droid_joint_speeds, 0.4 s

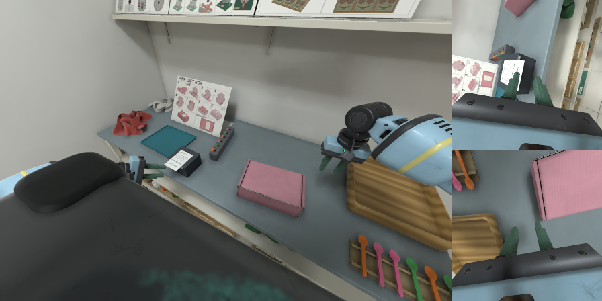R joints 92 19 -81 67 81 -94 -137, 564 -128 181, 1 0 -100, -7 100 0, 34. L joints 124 118 -142 112 129 -27 -149, 325 468 90, 72 -45 -53, -58 3 -82, 30. Torso joints 513. Base. Head 27 43. Camera 91 38 593, 65 34 -69, 46 -89 0

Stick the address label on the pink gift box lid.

[0.00, 0.01, 0.00, 0.01, 0.00, 0.00, 0.01, 0.69, -0.07, -0.46, -0.20, -0.18, 0.84, 0.31, -0.62, 0.77, 0.000, 0.000, 0.000, 0.000, 0.00, 0.00]
